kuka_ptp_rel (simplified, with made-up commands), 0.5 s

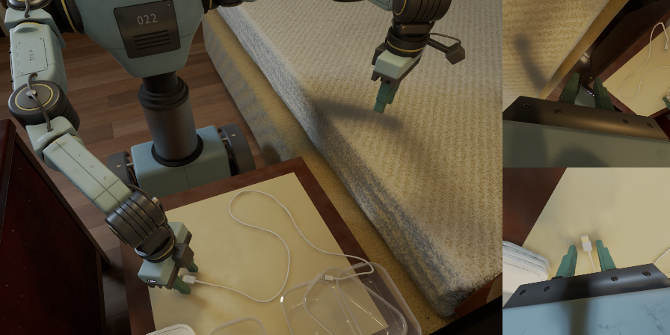R joints 79 5 -89 35 -88 67 -29, 638 -74 17, 15 22 -96, -84 55 0, 36. L joints 103 52 -89 70 94 -103 47, 517 411 235, -1 0 -100, 47 -88 -1, 28. Torso joints 29. Camera 951 -44 672, -62 22 -75, 35 93 -2

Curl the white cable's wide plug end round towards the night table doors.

R: PTP_REL {A1 -1.16, A2 -3.09, A3 0.38, A4 -6.10, A5 0.53, A6 -0.50, A7 -3.31}
R: GRIP(0.4)
L: PTP_REL {A1 -0.12, A2 -0.38, A3 -0.07, A4 -0.69, A5 -0.05, A6 0.03, A7 -0.32}
